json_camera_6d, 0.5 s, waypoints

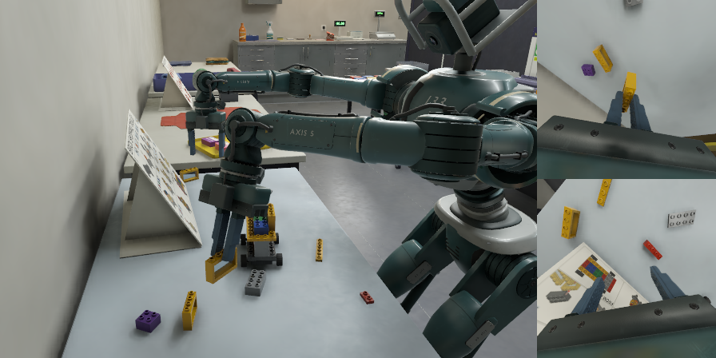R -186 -82 1311, -1 96 29, 98 7 -20, 80. L -76 121 725, -21 98 7, 82 21 -53, 14. Base. Camera 533, 0 -93 -36
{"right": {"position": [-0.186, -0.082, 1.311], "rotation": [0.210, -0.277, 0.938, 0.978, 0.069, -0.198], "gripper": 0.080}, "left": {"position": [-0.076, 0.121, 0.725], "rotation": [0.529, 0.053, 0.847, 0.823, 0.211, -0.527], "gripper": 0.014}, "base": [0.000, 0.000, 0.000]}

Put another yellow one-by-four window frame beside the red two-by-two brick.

{"right": {"position": [-0.226, -0.100, 1.358], "rotation": [0.866, 0.000, 0.500, 0.476, 0.309, -0.823], "gripper": 0.080}, "left": {"position": [-0.066, 0.078, 0.837], "rotation": [0.244, 0.003, 0.970, 0.965, 0.101, -0.244], "gripper": 0.000}, "base": [0.000, 0.000, 0.000]}
